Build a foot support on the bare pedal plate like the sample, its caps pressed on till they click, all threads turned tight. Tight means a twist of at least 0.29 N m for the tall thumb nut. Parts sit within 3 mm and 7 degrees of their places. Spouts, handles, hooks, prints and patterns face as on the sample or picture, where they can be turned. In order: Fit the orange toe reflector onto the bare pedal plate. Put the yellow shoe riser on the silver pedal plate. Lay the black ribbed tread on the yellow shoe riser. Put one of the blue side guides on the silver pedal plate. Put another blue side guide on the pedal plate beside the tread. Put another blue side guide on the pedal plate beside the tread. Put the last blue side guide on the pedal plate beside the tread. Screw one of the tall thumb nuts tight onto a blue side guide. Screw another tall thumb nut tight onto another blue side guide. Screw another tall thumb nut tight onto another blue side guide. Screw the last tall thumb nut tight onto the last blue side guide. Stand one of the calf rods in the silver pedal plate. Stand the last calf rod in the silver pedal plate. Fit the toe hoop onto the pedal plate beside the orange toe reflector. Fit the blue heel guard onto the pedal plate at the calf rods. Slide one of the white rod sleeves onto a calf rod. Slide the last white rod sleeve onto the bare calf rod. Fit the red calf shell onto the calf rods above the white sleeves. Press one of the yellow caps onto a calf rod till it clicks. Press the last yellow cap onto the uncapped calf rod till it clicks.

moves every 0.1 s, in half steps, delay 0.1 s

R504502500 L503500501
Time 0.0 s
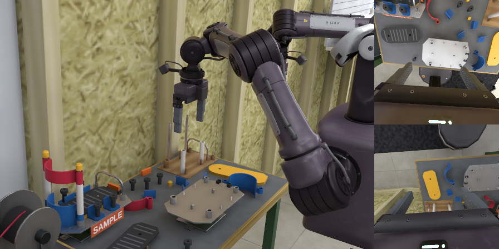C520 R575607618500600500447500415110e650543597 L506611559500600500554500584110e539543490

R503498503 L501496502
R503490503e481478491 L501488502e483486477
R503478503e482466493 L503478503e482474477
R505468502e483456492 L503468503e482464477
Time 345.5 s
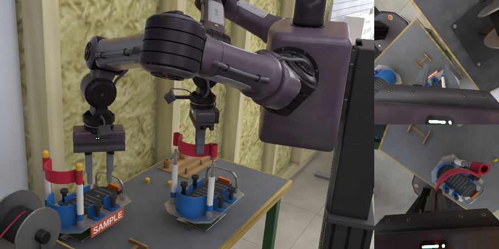C520 R513622538500600500485500599003e525524608 L454621487500600500402500479032e499529430

R504516498
R504518500
R504518500
R503518503
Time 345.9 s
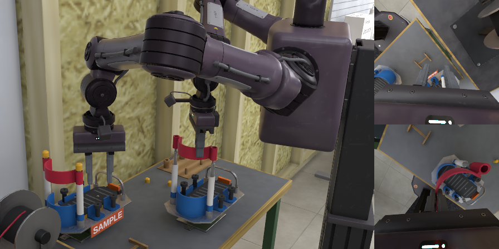C520 R513625537500600500484500599003e524526607 L454621486500600501402500479032e499529430

R503516503
R505514502
R504514500
hold
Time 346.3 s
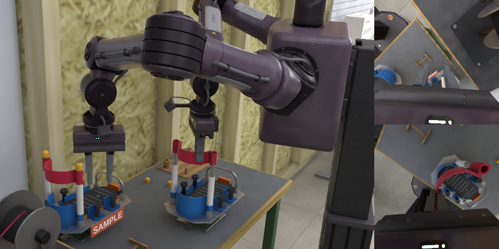C520 R513628537500600500484500599003e522528606 L454621487500600500402500479032e499529430

hold
hold
R505510502
R505522502
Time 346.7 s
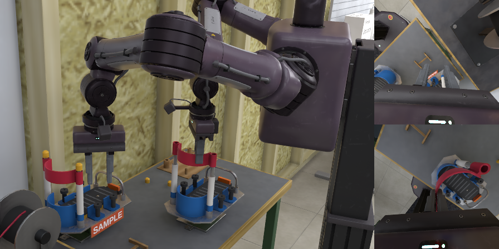C520 R513629537500600500484500599003e522528606 L454621487500600500402500479032e499529430

R503530503
R503532501500498500500
R503528501
R504520500
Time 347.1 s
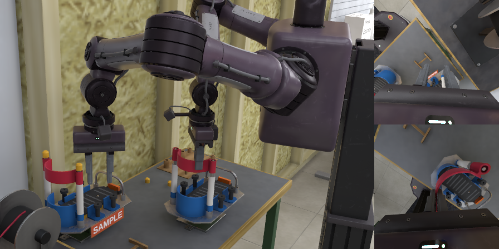C520 R513635537500600500484500599003e521531605 L454621487500600500402500479032e499529430

R505510502
hold
hold
R503502503500500500510
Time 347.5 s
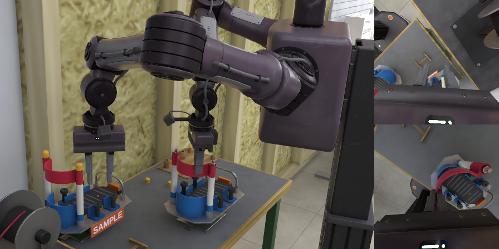C520 R513637537500600500484500599003e520533604 L454621487500600500402500479032e499529430

hold
hold
hold
hold
hold
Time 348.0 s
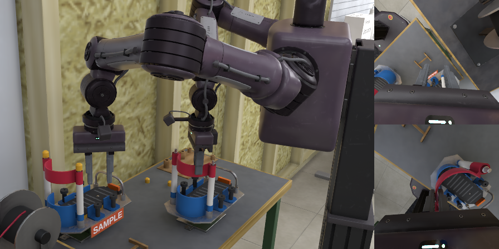C520 R513637537500600500484500599013e520533604 L454621487500600500402500479032e499529430

hold
hold
R504486500
R504466500
R503438503
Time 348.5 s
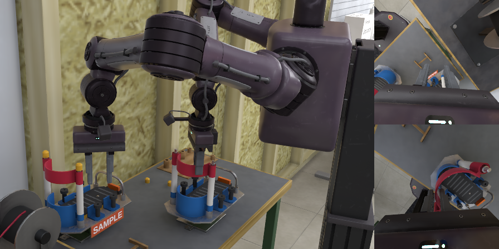C520 R513635537500600500484500599013e521531605 L454621487500600500402500479032e499529430

R502416506500502500500e519454503
R498416516500512500500e524454509
R492432532500524500530
R479466557500540500500e523480529
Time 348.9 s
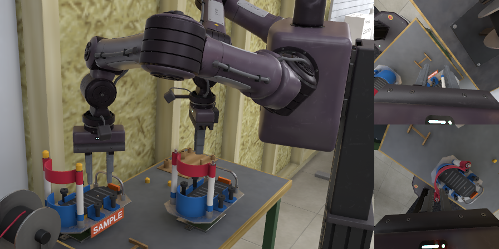C520 R512620539500600500487500599013e526523609 L454621487500600501402500479032e499529430

R467502580500556500500e523490534
R459530596500570500500e517516540
R454544607500578500500e512536543
R454550611500580500500
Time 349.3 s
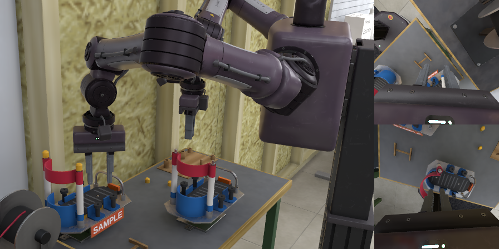C520 R503619557500600500535500594027e535523624 L454621487500600500402500479032e499529430

R454550611500580500500
R455550608500580500500
R455550608503580501500
R454550611503580501500e493538509
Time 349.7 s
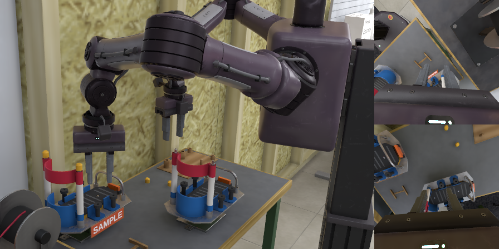C520 R493629578500600499578500562043e540531634 L454621487500600501402500479032e499529430

R453548609501580502500e490544507
R453548609501580502500
R457554608500578500500
R462568595500568500500
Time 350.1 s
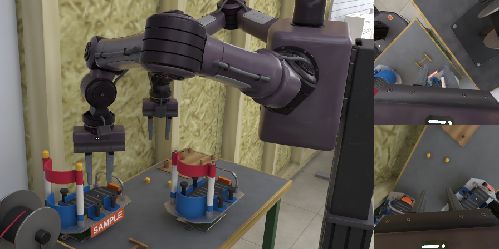C520 R482639602500600500600500505043e543540640 L454621487500600500402500479032e499529430

R469582574501554502500
R481596543501532502500
R493604520501516502500
R500602504
